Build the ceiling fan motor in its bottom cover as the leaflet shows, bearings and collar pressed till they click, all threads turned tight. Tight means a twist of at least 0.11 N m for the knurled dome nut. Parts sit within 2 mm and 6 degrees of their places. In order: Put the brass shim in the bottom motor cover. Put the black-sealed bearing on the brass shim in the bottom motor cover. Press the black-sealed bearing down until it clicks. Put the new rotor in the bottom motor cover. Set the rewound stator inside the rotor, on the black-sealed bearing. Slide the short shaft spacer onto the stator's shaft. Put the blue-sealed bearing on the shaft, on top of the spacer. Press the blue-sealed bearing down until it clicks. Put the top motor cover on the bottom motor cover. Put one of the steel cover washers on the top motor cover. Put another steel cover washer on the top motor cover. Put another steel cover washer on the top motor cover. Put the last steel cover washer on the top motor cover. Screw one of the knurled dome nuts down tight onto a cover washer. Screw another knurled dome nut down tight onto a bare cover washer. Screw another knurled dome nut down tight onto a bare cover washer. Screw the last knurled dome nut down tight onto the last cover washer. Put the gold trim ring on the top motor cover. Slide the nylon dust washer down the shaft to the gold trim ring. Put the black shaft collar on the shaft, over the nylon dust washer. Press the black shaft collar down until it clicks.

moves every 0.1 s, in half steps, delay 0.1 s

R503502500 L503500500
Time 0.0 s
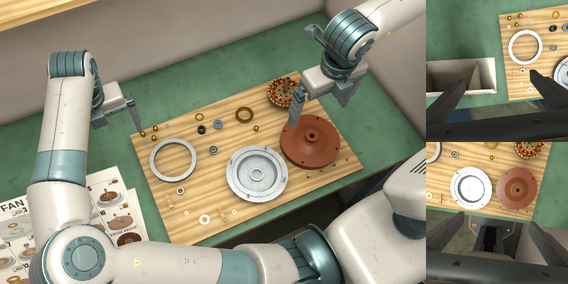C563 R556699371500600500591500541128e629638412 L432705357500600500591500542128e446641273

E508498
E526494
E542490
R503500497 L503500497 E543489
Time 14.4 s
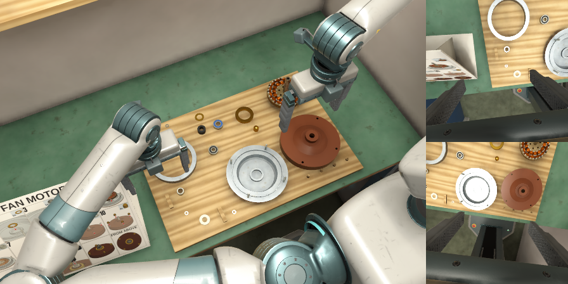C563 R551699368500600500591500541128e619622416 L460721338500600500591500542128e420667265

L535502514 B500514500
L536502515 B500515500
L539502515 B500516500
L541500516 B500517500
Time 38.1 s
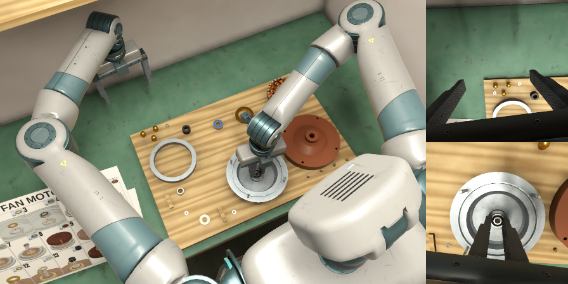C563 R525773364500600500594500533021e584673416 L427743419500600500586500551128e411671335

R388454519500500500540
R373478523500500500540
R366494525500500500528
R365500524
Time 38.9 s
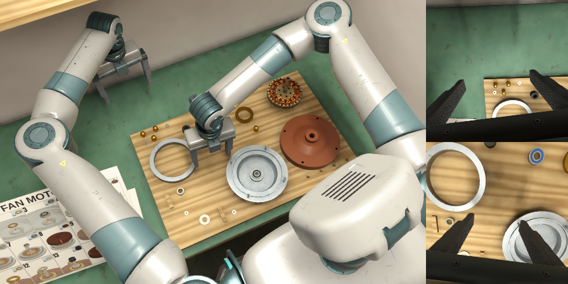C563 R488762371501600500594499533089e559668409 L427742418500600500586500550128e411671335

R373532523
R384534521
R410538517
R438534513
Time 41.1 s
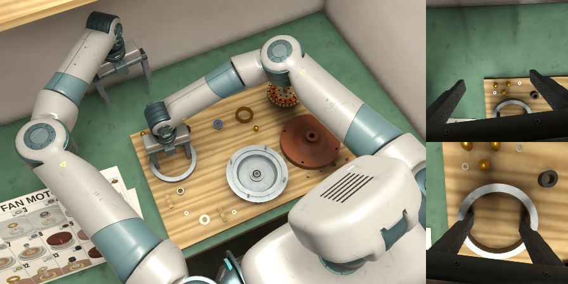C563 R459779376500600500594500533089e536683397 L427742418500600500586500550128e411671335

R503500500502498501500
hold
R501500498500498500500
R503500500500498500500
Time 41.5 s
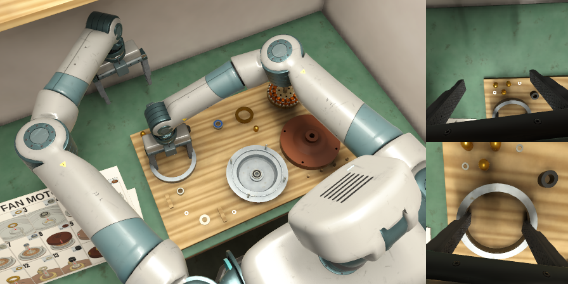C563 R459779376500600500594500533101e536683397 L427742418500600500586500550128e411671335

R504496498
R510480497500498500500
R519460494
R546436489
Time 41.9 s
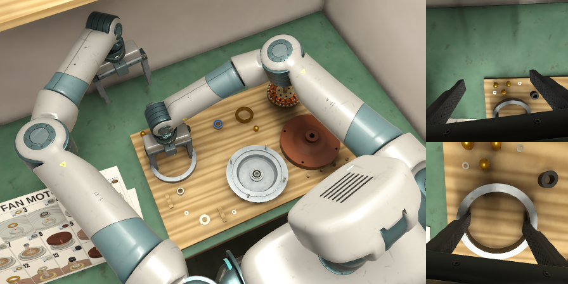C563 R460779376500600500594500534102e536683398 L427742418500600500586500550128e411671335

R575424484
R603424479
R620432477
R631442475
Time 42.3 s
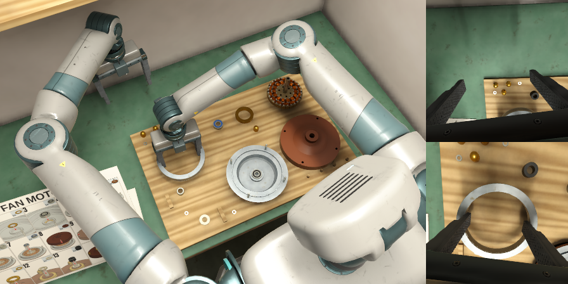C563 R469769374500600501594500535102e544675402 L427742418500600500586500550128e411671335

R636454472
R639466471e598458536
R642478471e600466533
R643484472e603472529
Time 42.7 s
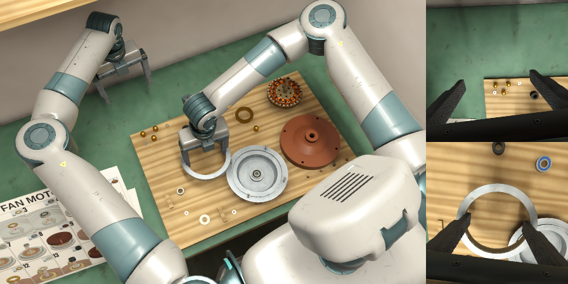C563 R489761371499600501594500535102e559667409 L427742418500600500586500550128e411671335

R644492471e601484525
R639494471e599490521
R628500473e590496517
R602508477498500499500e575502514
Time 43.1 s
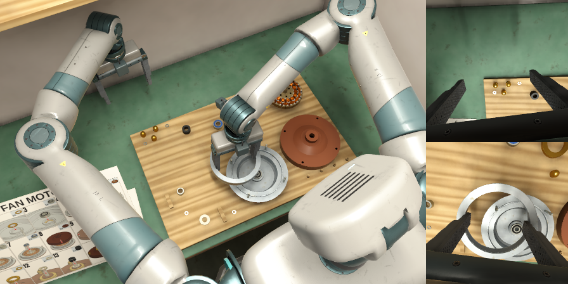C563 R508760367499600501594500535102e575664413 L427742418500600500586500550128e411671335

R575512484
R544512488
hold
hold
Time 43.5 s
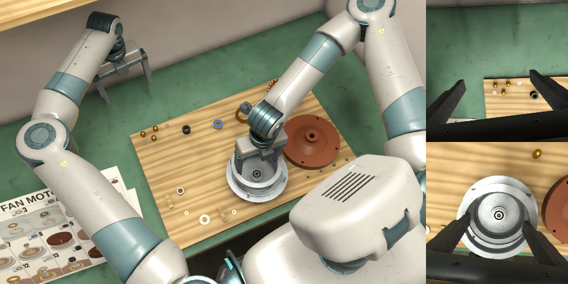C563 R525761364499600500594501535103e585665415 L427742418500600500586500550128e411671335

hold
hold
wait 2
R501516498
R501534498
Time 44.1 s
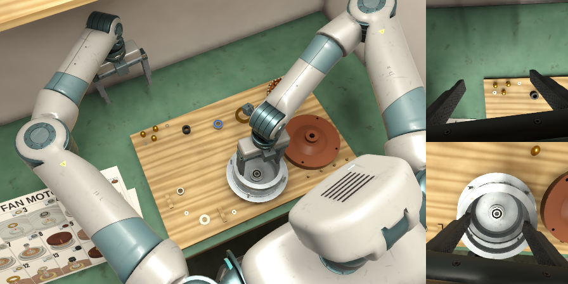C563 R526762363500600500594500535103e585665415 L427742418500600500586500550128e411671335

R501546498
R501546498
R501538498
R501528498
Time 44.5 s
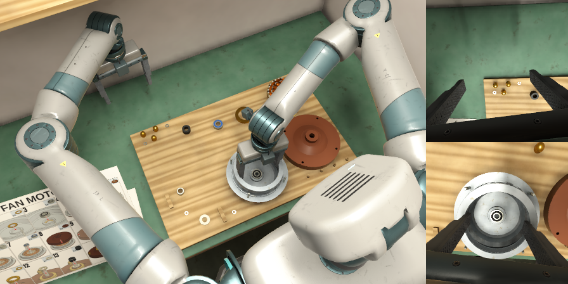C563 R526767363500600500594500535103e585670416 L427742418500600500586500550128e411671335

R501522498
R501518498
R501514498
hold
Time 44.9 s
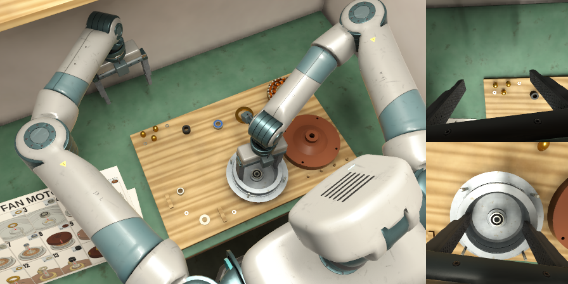C563 R525773364500600500594500535103e584674416 L427742418500600500586500550128e411671335

R501504498
hold
hold
R501504498500500500490
R501504498500500500490
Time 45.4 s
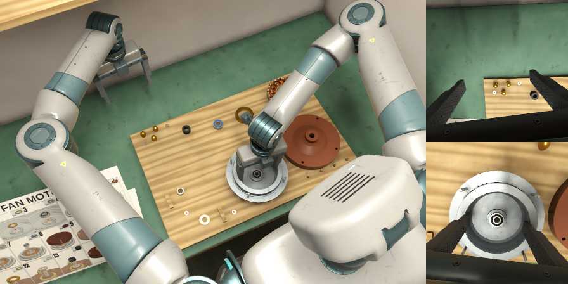C563 R525773364500600500594500535103e584675416 L427742418500600500586500550128e411671335

R501504498500500500490
R501502498500500500497
hold
hold
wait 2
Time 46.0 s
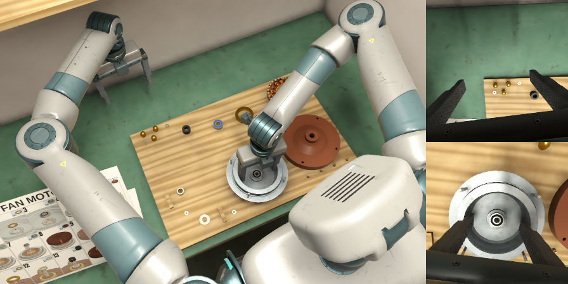C563 R525773364500600500594500535090e584675416 L427742418500600500586500550128e411671335

R501478498
R503454502e510458500
R510428523e539436502
R521420548500500500460e567426500
R532428581500500500460e600434500
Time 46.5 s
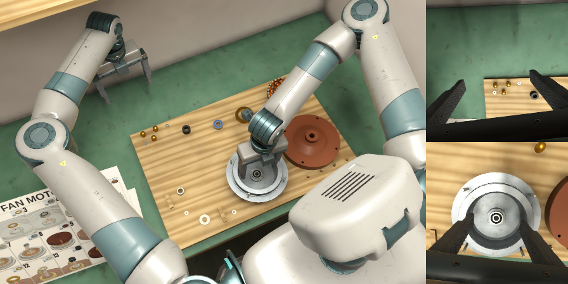C563 R526768365500600500594500535090e585670416 L427742418500600500586500550128e411671335

R543442607500500500460e618446496
R548454623e623462492
R550460630500500500500e621474488
R550464630e606478485
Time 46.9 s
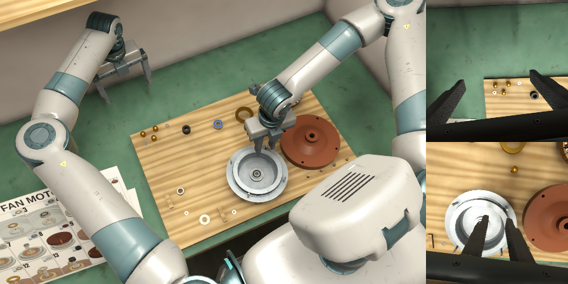C563 R531757379500600500594500535032e602661415 L427742418500600500586500550128e411671335

R550466630
R550466630
R552466631
R553470632
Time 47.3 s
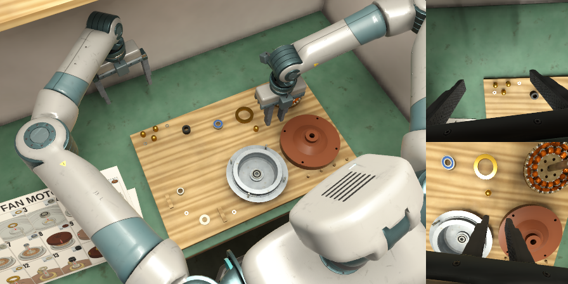C563 R538752397500600500594500535032e619658413 L427742418500600500586500550128e411671335

R552474634
R550480630e538500489
R546486619e526502492
R538498596e516502495
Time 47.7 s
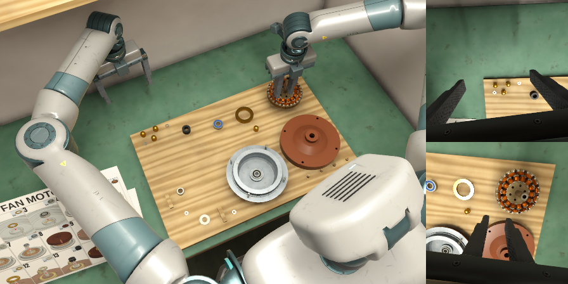C563 R546748419500600499594500535032e628658410 L427742418500600500586500550128e411671335

R527510568e508508499
R516512539e502510501
hold
hold
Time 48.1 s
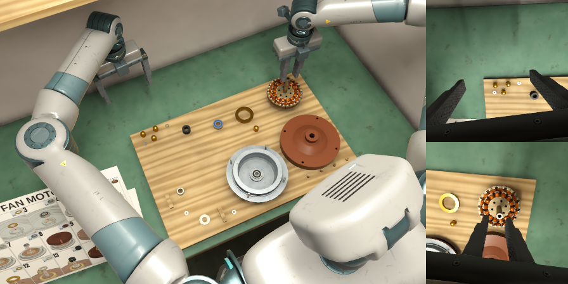C563 R552747433500600499594500535032e630659410 L427742418500600500586500550128e411671335

hold
R501500498
hold
R501504498
R501520498
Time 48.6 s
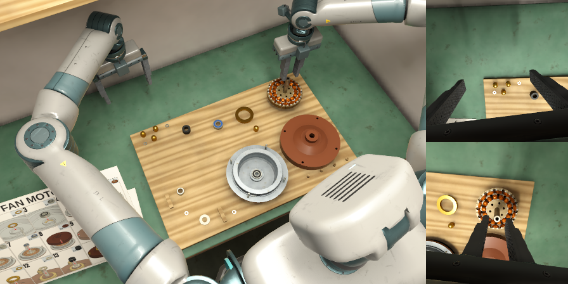C563 R552748435500600500594500535032e631659410 L427742418500600500586500550128e411671335

R500540500
R500562500
R498574499
R500572500
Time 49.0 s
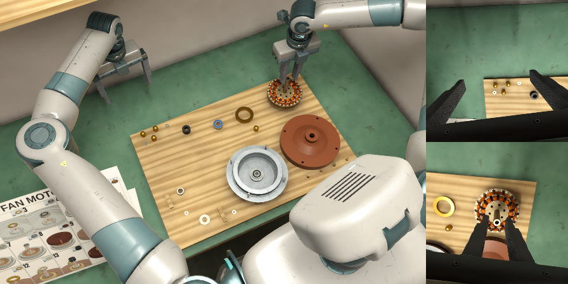C563 R552753435500600500594500535032e630662410 L427742418500600500586500550128e411671335

R498560499
R501538498
hold
hold
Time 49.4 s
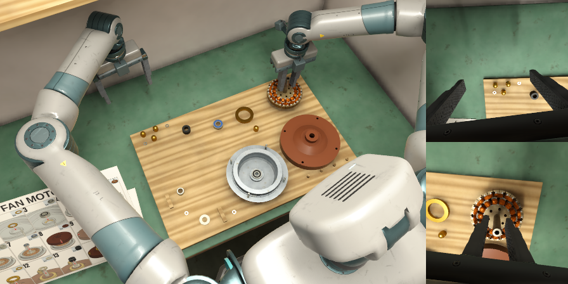C563 R552763436500600500594500535032e629667411 L427742418500600500586500550128e411671335

hold
hold
R501502498500500500468
hold
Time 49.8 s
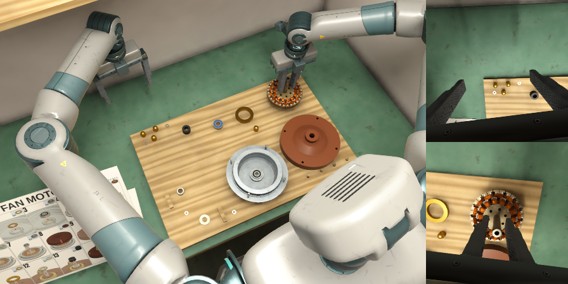C563 R552763436500600500594500535031e629668411 L427742418500600500586500550128e411671335

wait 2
R501496498
R501478498e498482499
R498452496
R492422481
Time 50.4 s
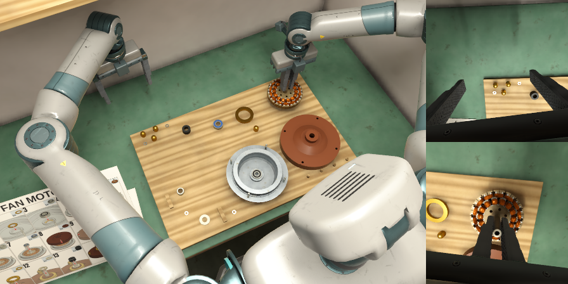C563 R552763435500600500594500535014e629668411 L427742418500600500586500551128e411671335

R484400458
R472414421
R460432393
R453456372e470468503
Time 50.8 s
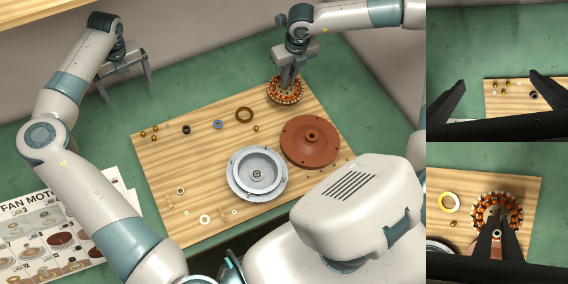C563 R550751429500600500594500535014e630661410 L428742418500600500586500550128e411671335

R450468363e458472506
R449478357e447472508
R449482357e436474509
R449484357e423474510
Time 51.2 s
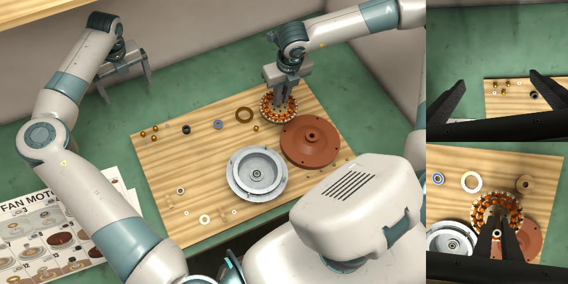C563 R543747411500600500594500535014e624656411 L427742418500600500586500550128e411671335

R449486357e414476511
R449488357e403478510
R451490358e391480506
R450492363e383482503
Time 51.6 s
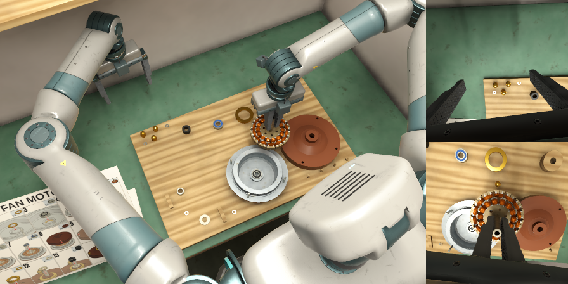C563 R534745386500600501594500535014e612653413 L427742418500600500586500550128e411671335

R454496371e383486500
R463502395e400494497
R475508424e422502497
R486508455e454506498
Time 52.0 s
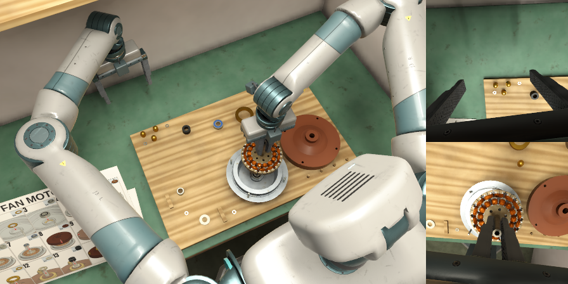C563 R527745367500600501594500535014e593650413 L427742418500600500586500550128e411671335

Re478504499
hold
hold
hold
R500514497
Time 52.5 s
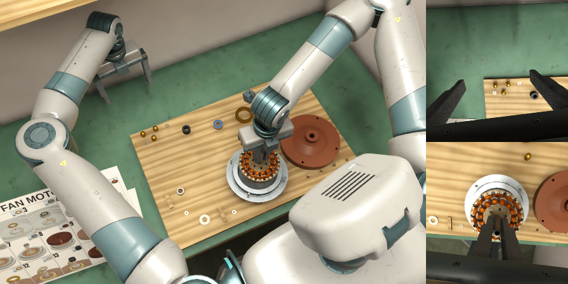C563 R526747363500600500594500535014e588652413 L427742418500600500586500550128e411671335

R500534497e488528503
R500548497e488538506
R501550498e485538504
R501540498e492530504
